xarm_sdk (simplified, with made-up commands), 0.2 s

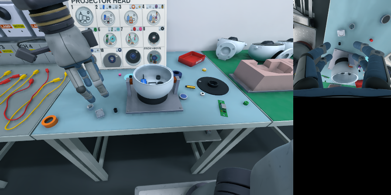R 584 309 869, 6 -14 -99, 93 37 1, 57, tips 18 -36 147, 18 36 147, -18 36 147, -18 -36 147. Base. Head -4 43. Camera 317 184 1071, 73 -5 -68, -7 -100 0
arm.set_servo_cartesian([584.3, 308.8, 869.3, 179.7, 8.7, 111.4])
arm.set_gripper_position(382)
arm.move_thumb(18.3, -36.2, 146.6)
arm.move_index(18.4, 36.4, 146.7)
arm.move_middle(-18.4, 36.3, 146.6)
arm.move_ring(-18.4, -36.1, 146.9)
base.move(0.0, 0.0, 0.0)
head.move(-3.9, 43.1)

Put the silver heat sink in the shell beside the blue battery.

arm.set_servo_cartesian([583.0, 313.2, 831.8, 180.0, 9.8, 114.7])
arm.set_gripper_position(384)
arm.move_thumb(18.3, -36.3, 146.6)
arm.move_index(18.4, 35.9, 146.7)
arm.move_middle(-18.4, 36.0, 146.6)
arm.move_ring(-18.4, -35.8, 146.9)
head.move(-4.0, 43.1)
